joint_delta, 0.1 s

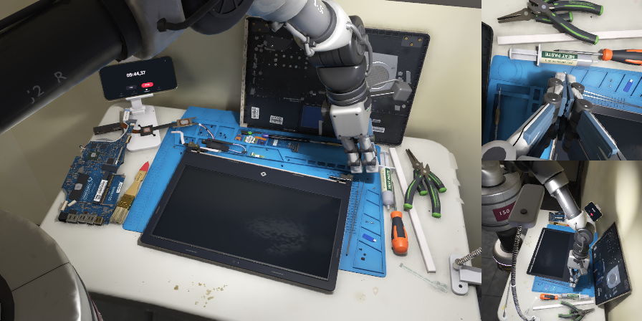R joints -10 73 60 -28 40 82, 687 43 63, 22 -26 -94, -77 -63 0, 0. Torso joints 94. Camera 177 -299 688, 38 56 -74, 82 -57 0

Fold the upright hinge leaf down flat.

R498452574510479502540
